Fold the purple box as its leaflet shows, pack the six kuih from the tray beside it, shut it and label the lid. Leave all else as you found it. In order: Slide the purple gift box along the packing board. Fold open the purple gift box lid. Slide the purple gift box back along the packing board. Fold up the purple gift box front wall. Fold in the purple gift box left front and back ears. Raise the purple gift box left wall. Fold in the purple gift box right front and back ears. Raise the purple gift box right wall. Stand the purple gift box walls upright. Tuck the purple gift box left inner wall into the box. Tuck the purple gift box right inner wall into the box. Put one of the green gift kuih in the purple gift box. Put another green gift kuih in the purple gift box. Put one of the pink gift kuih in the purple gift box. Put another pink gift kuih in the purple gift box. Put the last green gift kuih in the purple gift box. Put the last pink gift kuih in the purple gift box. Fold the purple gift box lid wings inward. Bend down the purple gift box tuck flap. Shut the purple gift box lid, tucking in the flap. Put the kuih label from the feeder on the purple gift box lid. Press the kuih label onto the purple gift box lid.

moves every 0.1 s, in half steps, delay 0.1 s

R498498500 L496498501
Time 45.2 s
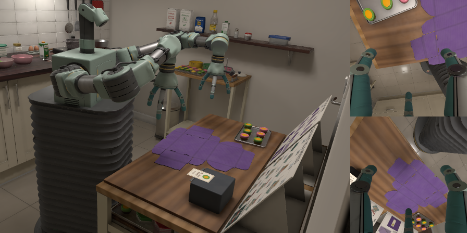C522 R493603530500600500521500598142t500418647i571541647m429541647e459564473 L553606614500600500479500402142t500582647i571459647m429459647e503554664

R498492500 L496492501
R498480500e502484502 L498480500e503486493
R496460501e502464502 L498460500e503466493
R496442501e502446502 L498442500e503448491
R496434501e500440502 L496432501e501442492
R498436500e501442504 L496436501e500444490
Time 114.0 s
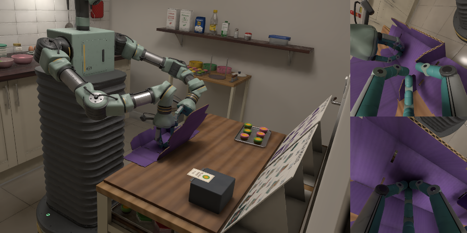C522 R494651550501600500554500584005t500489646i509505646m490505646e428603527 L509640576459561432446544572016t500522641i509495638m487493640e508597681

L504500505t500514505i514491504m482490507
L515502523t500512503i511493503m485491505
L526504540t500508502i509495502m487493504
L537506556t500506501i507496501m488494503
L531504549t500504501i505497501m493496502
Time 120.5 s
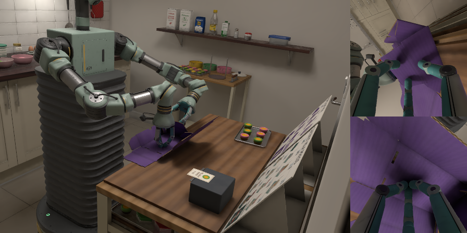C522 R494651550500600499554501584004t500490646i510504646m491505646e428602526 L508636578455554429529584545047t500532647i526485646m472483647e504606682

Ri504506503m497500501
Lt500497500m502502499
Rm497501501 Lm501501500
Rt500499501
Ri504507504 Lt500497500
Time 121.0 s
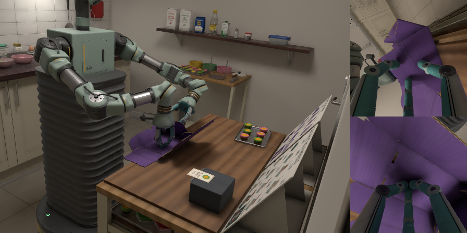C522 R494651550500600499554501584005t500490646i510505646m491505646e428602526 L508637578455554429529584545046t500531647i526484646m474485647e504606682

Rt500498501m496501502 Li500500501
Rt500488501i513512503m488506501 L508496512500500500500t500490500i493505500m508505500
Rt500477500i522518502m479512501 L529490543503500497500t500487499i490506500m510506500
Rt500470500i533525501m468519500 L551492575t500486500i489507500m511506500e504476543
Rt500462501i544530499m460524499 L563500592500500500500t500488500i489507500m511506500e498480551
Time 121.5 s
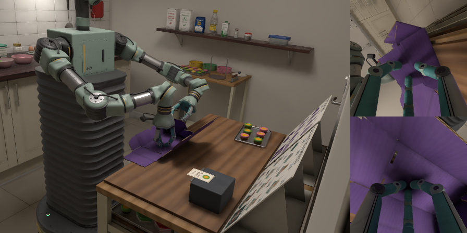C522 R494652551501600500554500584019t500482644i514509644m484508644e428603527 L511636581455555430530584546028t500521647i520488647m481489647e504605684

R492502502t500452497i549531495m455527496 L562510596492500507500t500494497i492505496m508505496e493494546
R492470502t500461496i544526493m462523494 L559514595486500510500t500482490i478513486m522513486
R493430498507506502500t500478497i533518493m475515494 L555484586491500505500t500474484i469518475m531518475
R493390492515512502500t500507503i501498502m499501501 L542434573507502494500t500477486m527515478
R484388480530522504500t500516505i484488507m515491506 L517392535526500482500t500505503i504497503m496498503
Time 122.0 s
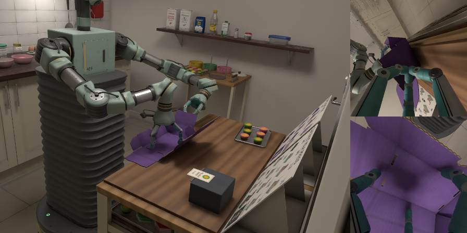C522 R494643551499600503557498582133t500432642i568541639m434538640e429596523 L526634603453550427527586542000t500506643i505497642m495497642e504600696

R473404466543530504500t500515504i479486507m519489506 L484380482546502472500i503498503m496498503
R464430450554540505500t500508502i485490504m515492504e448486444 L451406427556500465500t500505503i504498504m495498504
R459450437557544504500t500505501m508495502 L433440384561500461500t500501500i502499501m498499501
R452468429559546503500i496497501 L421472365561500461500t500490495i489506493m511506493
R449476427557546502500t500501500 L419484359561500461500t500496499i495502498m504502498
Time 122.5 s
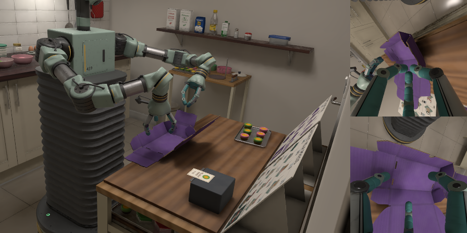C522 R487628543502594535575476561090t500448647i547527647m454527646e421591513 L519618593468581451544559567005t500511645i509495645m491495645e510583689

R445480427554548501500t500499500i499499500 L422506369561498459500t500492496i489506493m511506493
R443482427552550499500 L428540384561498459500t500499500i497501499m503501499
R441484426551550497500 L444584414554498463500t500504502i504497503m496497503
R443486427551552497500 L467618451542500473500t500501501i500499501m499499501
R453504441549552496500 L487632483526500482500i499500500
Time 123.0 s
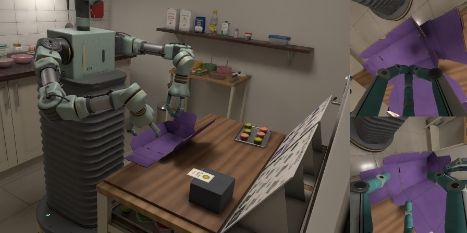C522 R475624526524570568590458511089t500448647i545526647m454526647e393598500 L505629567497600494554506584003t500510646i508495645m492495645e508569642

R468534463549554496500e408572506 L498626501512500492500t500501501i501500501m499499501
R494570500538544495500 L499600504i502499501
R516598533526530496500 L499572504i502499501
R526586545 L499550502
R518554534 L499538502
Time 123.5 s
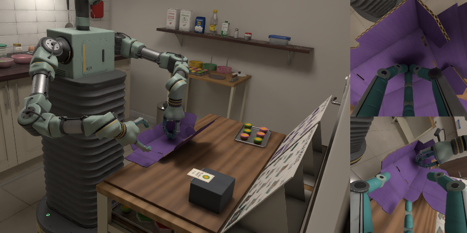C522 R475637525547550573587457474089t500448647i545526647m454526647e380614505 L505651567500600500555500584005t500511647i509495646m491494646e505582637

R506518515500502500500 L501526502
hold
R500500500 Lm499500501
Li500500501
Lt500501501
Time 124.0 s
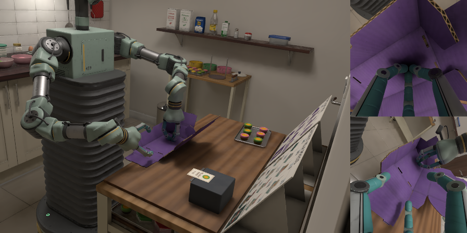C522 R475640527548549573586457473089t500448647i545526647m454526647e381616506 L505652567501600500555500584005t500510646i509495646m491495646e505583637

Lm498500501
Li500499501
R501498502 Lt500501502
R503498503 Li501498502m498499502
hold
Lm497499502
R502500501 Lt500502501
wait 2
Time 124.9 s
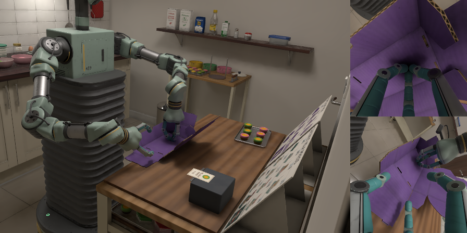C522 R476640527547550573586457473089t500448647i545526647m454526647e381616506 L505651567501600500555500584004t500511647i509495646m491495646e505583637

R501498502t500497500i503502500m498502500 Lt500502501
Rt500482499i516509499m485509499
Rt500463493i534519493m467520493 Li501497501m496498501
Rt500453484i539523487m460523487 Li501497502
Rt500463482i534520482m465520482
Lt500502502i501496502m496498502
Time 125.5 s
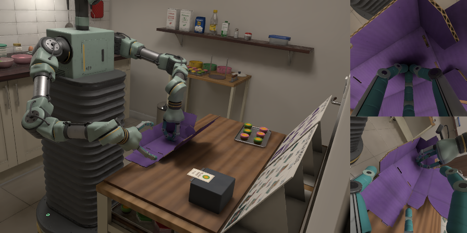C522 R476640527547550573586457473142t500411641i575543642m425544642e381616506 L505651567501600500555500584005t500511646i509495646m491495646e505583637

Li502496502m497498502
Rt500494494i504502497
hold
Li502496502
R518500518 Lt500503502
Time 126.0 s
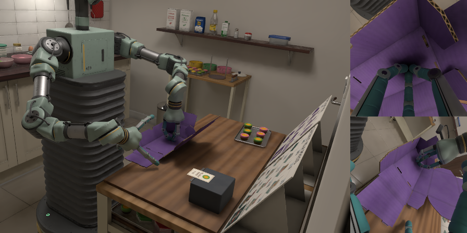C522 R476640527547550573586457473142t500391627i595555629m406555629e381616506 L505651567501600500555500584005t500510647i509495646m490494647e505583637

R547502547500498500500
R558502562
R543500546499498502500
R518498520 Lt500504502i502495502
hold
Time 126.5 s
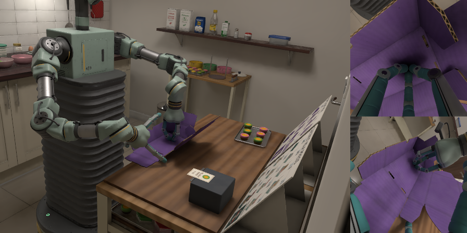C522 R483640535546550573587458474142t500391627i596555628m405554629e388617509 L505651567501600500555500584005t500510647i509495646m490494647e505582637

Lm498499502
hold
Rm498501498
R500500500t500509507i491495506m508496506 Li503496502
R498502499t500512510i488493509m512494509 Li503496502m497498502
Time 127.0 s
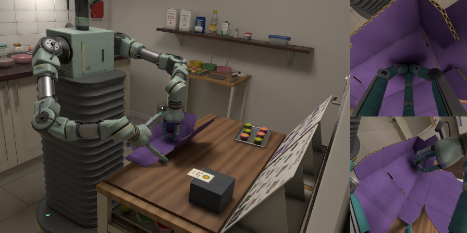C522 R484640535546550573587458474142t500391628i595555629m405554629e389617509 L505651567501600500555500584005t500510647i509494647m491495647e505582637

Ri489494509m501500501
R498504499t500513510i490494508m496502497 Lt500505502
R499504498t500500499i489494508 Li504497502m497497502
R499504496t500497497i487493508
R499502496i488493506 Lm496497502
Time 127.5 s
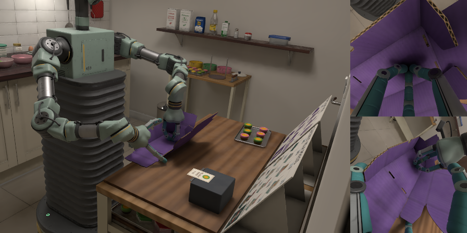C522 R483641534546550573587458474142t500403637i576544643m407554631e388617509 L505651567501600500555500584005t500511646i509494646m491495647e505583637

R498500499499500498500i490494503
R498500499i492495501
R498500499i489493501 Lm496496502
Ri489494500 Li505498503
R497500497i490494500
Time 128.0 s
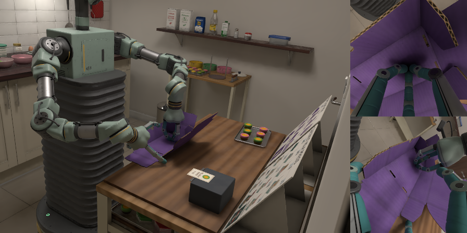C522 R483642533547550573587457474142t500401635i559534647m407554631e387618509 L505651567501600500555500584005t500511646i509494646m491495646e505583637

R499500498499500498500i490495500
R500500500498500499500t500507504i493496501m507496505
R501498504t500519509i478488500m522488514
R504496507t500507505i498499499m506497503
R504494507498500501500t500507506i503501499m507496505 Li506498503
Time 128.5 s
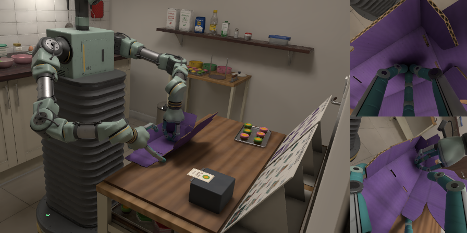C522 R482642533547551572586456475137t500412641i542524647m419547639e387618509 L505651567501600500555500584006t500511646i509494646m490495646e505583637

R505494509498500499500t500502501i491494498m511494505
R508492512496500499500t500516505i471483493m529483511
R512490519494500502500t500527505i460477485m541476509
R519488528493500504500t500525505i472484488m532482506
R520486532491500505500t500534502i474485486m538479498
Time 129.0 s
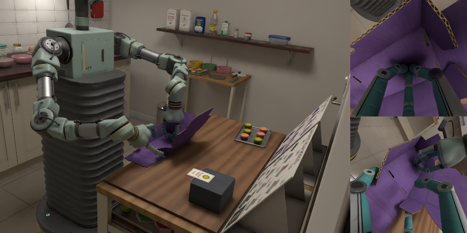C522 R484641536546554571587456476072t500434648i510506636m451527649e388617509 L505651567501600500555500584006t500511646i509494646m490495646e505582637

R522486533493500504500t500534497i484491494m527484495
R520488534493500504500t500525495i488493499m524487492 Li507498503
R522490533493500506500i524514515m509496495
R520492532492500507500t500496500i538522516m494505501
R517494528493500504500t500489501i537522511m485509503 Li507499503
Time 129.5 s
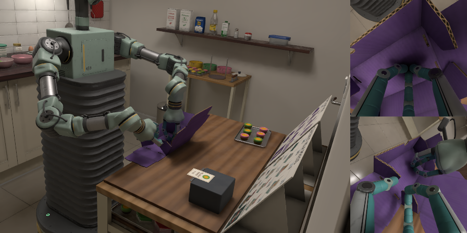C522 R488639542544559567588459479034t500465645i514508643m479512643e393615509 L505651567501600500555500584006t500511646i509494646m490495646e505583637

R512494519495500504500t500487502i524514504m483510504
R507498510t500489501i514508501m486509502
Rt500491501i509505500m489507501 Lm497496503
R496500493t500493500i507504499m492505500
R484502475t500495500i506503500m493504500 Li508499504
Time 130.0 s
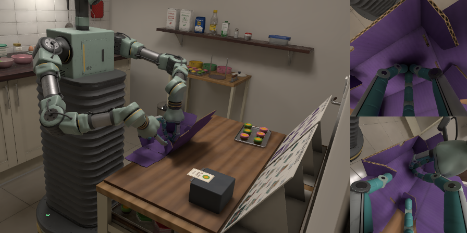C522 R490638544543562566589460480078t500451647i540523647m460523646e396614509 L505651567501600500555500584006t500511646i509494646m490495647e505583637

R473504458t500496500i505503500m495503500 Li508499503
R465506446m496503500
R467504453t500498500m497502500
R481502470i502501500
Rt500498500i503502500m497502500
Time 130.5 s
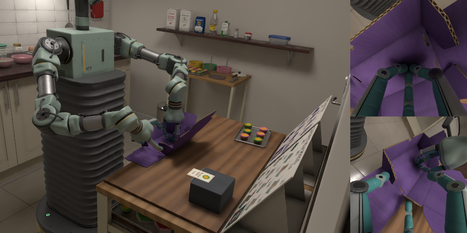C522 R484639535543561566589459479091t500446647i546527647m454527646e389613506 L505651566501600499555500584006t500511647i510495646m491495647e505583637

R500498500t500498500 Lt500503502m495495502
hold
hold
L501498502500500500500t500504503
hold
Li507499503m496498502
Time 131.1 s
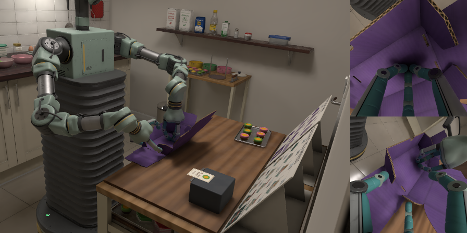C522 R484639534543562566589460480096t500444647i549528647m452528646e389613506 L505651566501600500554500584009t500511647i511495647m489492647e505582636

Lt500503501i504499502m500501500
L497502505i502498502m501502500
Lt500502500i501498501m502503499
L497512509t500501500i501498501m503502499
R497496503 L496526514501500502500i500498501m502502499
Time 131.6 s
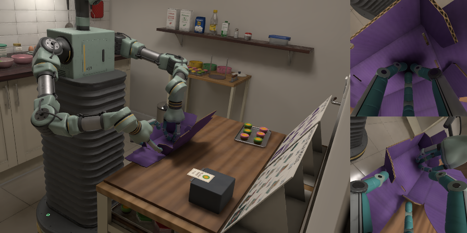C522 R484639534543562566589459480096t500444647i549528647m451528646e389613506 L505651566501600499555500584011t500513648i513495648m488493648e505582637

L496530514t500499499
Li500498501
hold
Lm501500500
Lt500500501
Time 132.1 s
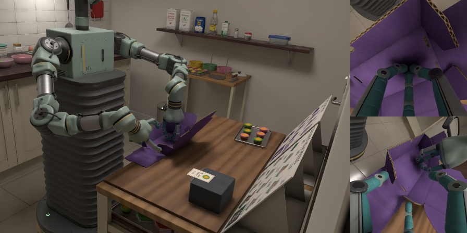C522 R483639535543561566589459479096t500444647i549528647m451528646e389613506 L505651567501600499555501584007t500511646i510494647m490495647e505583637

Li501499502
hold
R491500497497500497500t500507500i495497500m505497500 L498528509
R459502481491498484500t500513500i490494500m511494500
R425506464485494469500i490494500m511494500
R407512454476492455500t500511500i490494500m510494500
